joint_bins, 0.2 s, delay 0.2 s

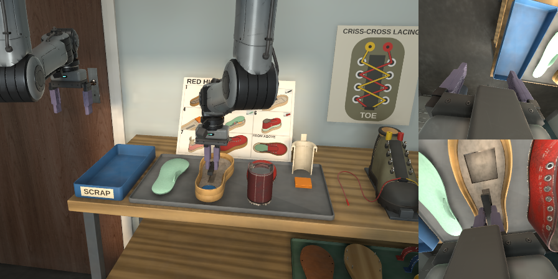R joints -4 0 -22 81 6 -76 16, 365 -112 71, 0 0 -100, 0 -100 0, 15. L joints -9 -2 13 111 2 -101 -15, 366 328 225, 0 0 -100, 0 -100 0, 94. Torso joints 771. Base. Camera -682 -280 548, 92 16 -35, 17 -99 0

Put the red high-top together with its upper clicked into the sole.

129 128 129 125 128 130 128 31 128 128 128 128 128 128 128 255 128 128 128 128
